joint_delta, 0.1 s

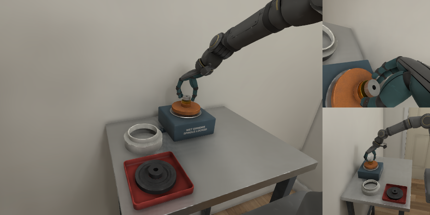R joints 40 38 36 86 7 35 -50, 591 -48 134, 0 0 -100, 87 50 0, 40, tips 12 13 104, 18 65 106, 3 66 105. Torso joints 579. Base. Camera 25 270 374, 85 -33 -41, -35 -94 2

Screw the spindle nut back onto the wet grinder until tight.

R502505502495501505496501t500500500i500500500m500500500 B500500500
